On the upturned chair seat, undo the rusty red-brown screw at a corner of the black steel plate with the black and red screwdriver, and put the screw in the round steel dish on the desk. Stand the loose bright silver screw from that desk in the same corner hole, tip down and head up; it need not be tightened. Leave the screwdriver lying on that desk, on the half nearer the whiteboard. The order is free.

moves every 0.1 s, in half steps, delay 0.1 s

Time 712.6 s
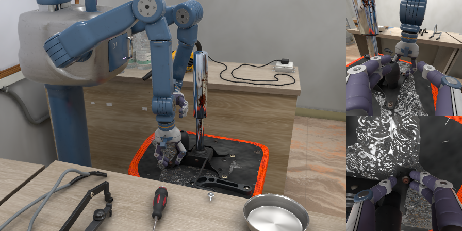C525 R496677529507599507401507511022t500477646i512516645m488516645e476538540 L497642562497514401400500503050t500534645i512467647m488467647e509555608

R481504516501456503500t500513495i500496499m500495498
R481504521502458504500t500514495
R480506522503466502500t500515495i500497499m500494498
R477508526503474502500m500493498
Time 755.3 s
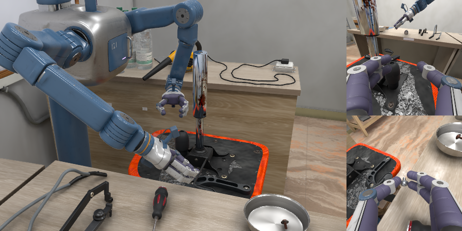C525 R508634453572565524520513403011t500485645i512513646m488514646e399551465 L497642562497514401400500503050t500534645i512467647m488467647e509555609

R467488565536512532500
R467492565533514533500
R467496565530516533500
R467500565528518537500
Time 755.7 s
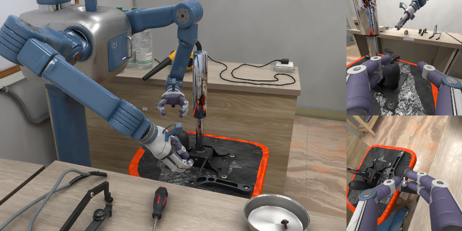C525 R506633465561572534508537407011t500485645i512513646m488514646e401547466 L497642562497514401400500503050t500534645i512467647m488467647e509555609

R468504563524520539500
R468508563521520539500
R471510563519520540500
R473514564516524540500
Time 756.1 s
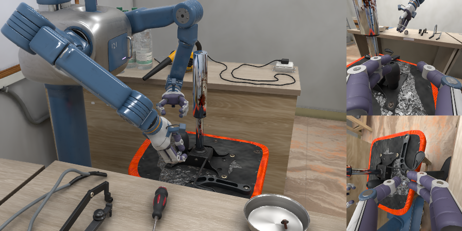C525 R502636480545580541482553417011t500485645i512513646m488514646e411538470 L497642562497514401400500503050t500534645i512467647m488467647e509555609

R477516562511526540500
R476520563509526540500
R478524563507528539500
R481526562503528538500
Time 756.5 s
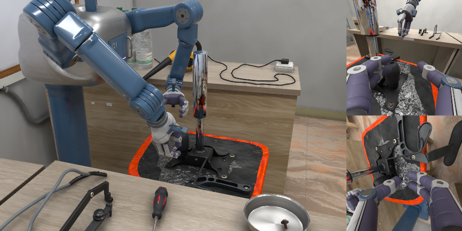C525 R499641493528587541453550428011t500485645i512513646m488514646e425530478 L497642562497514401400500503050t500534645i512467647m488467647e509555609

R483528563501528537500
R483532566498530535500
R486536566496532534500
R486538563493530531500
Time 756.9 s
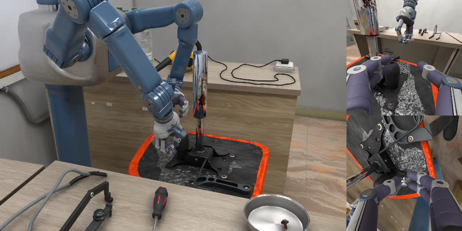C525 R497648507513592537427534440011t500485645i512513646m488514646e444524494 L497642562497514401400500503050t500534645i512467647m488467647e509555609

R487538561492528529500
R489540558492528526500
R491542555492524522500
R493544549493520517500
